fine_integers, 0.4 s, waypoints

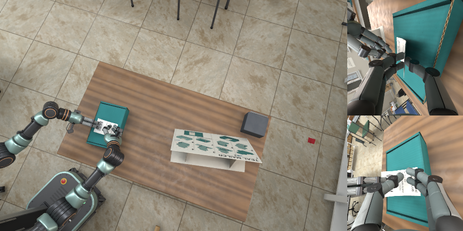R 732 -86 126, 35 66 -67, 36 -75 -55, 4, tips 0 -11 145, 12 10 146, -12 10 146. L 685 -10 115, 37 -70 -61, -25 56 -79, 0, tips 0 6 145, 12 -8 146, -12 -7 146. Base. Camera 781 -491 1327, 18 17 -97, 67 -74 -1
73199,-8614,12595,-23682,-2924,-6116,410,0,-1134,14541,1151,975,14649,-1152,996,14649,68471,-1015,11537,-5792,25692,-12474,0,0,551,14524,1152,-769,14610,-1152,-717,14633,0,0,0

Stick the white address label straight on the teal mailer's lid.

72750,-7756,9278,-23679,-2923,-6112,403,0,-1074,14547,1152,945,14613,-1152,962,14631,68299,-799,10007,-5909,26260,-11582,0,0,-242,14147,1152,-11,14299,-1152,54,14272,-8,-2,1
